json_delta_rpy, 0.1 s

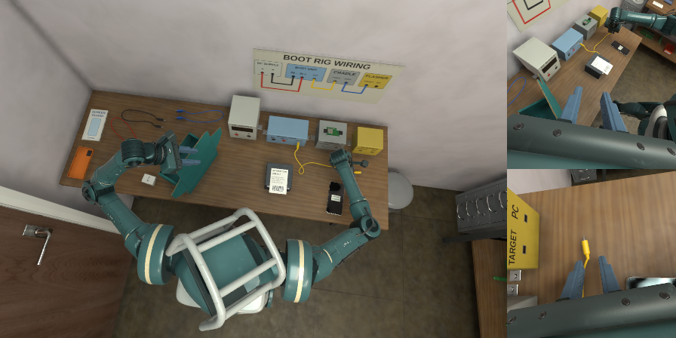R 512 -490 43, 5 -53 -85, -99 -11 1, 25. L 365 152 419, 28 -65 -71, -92 -38 -1, 31. Base. Camera 47 -77 1322, 31 3 -95, 12 -99 0

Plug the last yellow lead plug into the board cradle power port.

{"right": {"position": {"x": 4.0, "y": -7.3, "z": -1.6}, "rotation": {"roll": 0.0, "pitch": -0.3, "yaw": 0.0}}}
